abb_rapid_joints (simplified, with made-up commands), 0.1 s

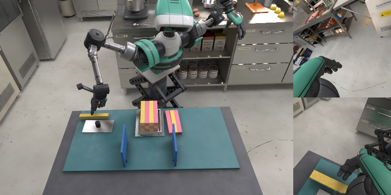R joints 58 137 -66 111 107 -100 -154, 119 -621 67, -8 -43 -90, -75 62 -23, 31, tips 15 24 124, 24 70 125, 6 70 125, -10 40 66, -21 40 59. L joints 132 94 -63 133 -76 103 -139, 337 312 249, 0 0 -100, -100 0 0, 96, tips 15 12 123, 21 -106 124, 4 -106 125, -13 -107 122, -28 -104 102. Torso joints 160. Base. Camera 1005 -956 933, -58 47 -66, 66 75 -5
T_ROB_R: MoveAbsJ [57.9,137.3,-66.1,110.5,106.9,-99.7,-154.0], v10, fine, tool0;
T_ROB_R: g_MoveTo 30.6;
T_ROB_R: Set_thumb [14.7,24.1,124.4];
T_ROB_R: Set_index [23.7,69.8,125.5];
T_ROB_R: Set_middle [6.2,69.6,125.1];
T_ROB_R: Set_ring [-9.9,40.5,66.1];
T_ROB_R: Set_little [-21.0,39.6,59.2];
T_ROB_L: MoveAbsJ [132.5,93.9,-62.9,133.3,-76.3,103.3,-138.9], v10, fine, tool0;
T_ROB_L: g_MoveTo 96.0;
T_ROB_L: Set_thumb [15.1,12.0,123.1];
T_ROB_L: Set_index [21.1,-105.7,124.2];
T_ROB_L: Set_middle [4.0,-106.2,125.3];
T_ROB_L: Set_ring [-12.6,-106.9,121.5];
T_ROB_L: Set_little [-28.2,-104.4,102.2];
Set_torso [160.2];
Set_base [0.0,0.0,0.0];

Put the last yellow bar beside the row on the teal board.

T_ROB_R: MoveAbsJ [57.9,137.0,-66.6,110.7,106.6,-99.1,-153.6], v20, fine, tool0;
T_ROB_R: g_MoveTo 30.2;
T_ROB_R: Set_thumb [14.7,24.2,124.4];
T_ROB_R: Set_middle [6.2,69.1,124.7];
T_ROB_R: Set_ring [-10.0,40.4,66.4];
T_ROB_R: Set_little [-20.7,39.6,59.3];
